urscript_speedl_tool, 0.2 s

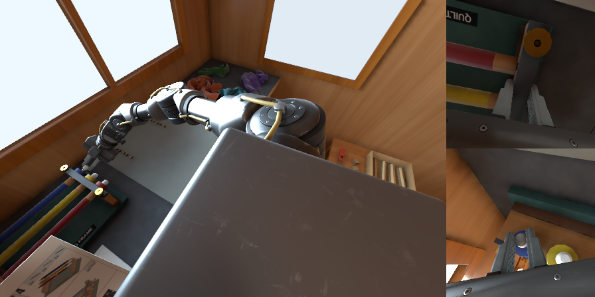R -551 607 375, -69 59 -43, 73 56 -39, 18. L -659 600 -17, 0 100 -1, -48 -1 -88, 22. Base. Head -64 53. Camera 704, 0 80 61, 100 0 0

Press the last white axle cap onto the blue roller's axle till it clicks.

speedl(in_tool([0.000, 0.000, 0.000, 0.00, 0.00, 0.00]), a=5) # right
rq_move(255) # right
speedl(in_tool([0.000, 0.000, 0.000, 0.00, 0.00, 0.00]), a=5) # left
rq_move(255) # left
set_base([0.000, 0.000, 0.00])
set_head([0.00, 0.00])
